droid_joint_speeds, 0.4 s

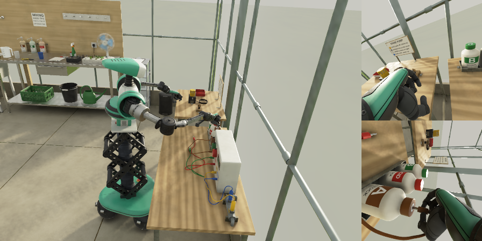R joints 75 45 -74 78 75 -29 -61, 705 -191 199, 75 -18 -63, 25 97 2, 0, tips 14 38 104, 19 60 107, 6 46 61, -10 44 56, -22 42 50. L joints -7 76 6 133 40 -56 72, 471 285 205, 28 -25 -93, -93 -30 -20, 14, tips 18 -26 106, 17 -67 108, 7 -43 74, -10 -40 66, -22 -39 59. Torso joints 290. Base. Camera -21 -1800 1111, 22 86 -45, 97 -22 5

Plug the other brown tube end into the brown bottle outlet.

[0.05, 0.04, 0.03, 0.10, -0.06, -0.09, 0.10, 1.00, 0.000, 0.000, 0.000, 0.000, 0.000, 0.000, 0.000, 0.000, 0.000, 0.000, 0.000, 0.000, 0.000, 0.000, 0.000, -0.10, -0.03, 0.10, 0.02, -0.01, -0.01, -0.02, 0.86, 0.000, 0.000, 0.000, 0.000, 0.000, 0.000, 0.000, 0.000, 0.000, 0.000, 0.000, 0.000, 0.000, 0.000, 0.000, 0.001, 0.001, 0.000, 0.001]
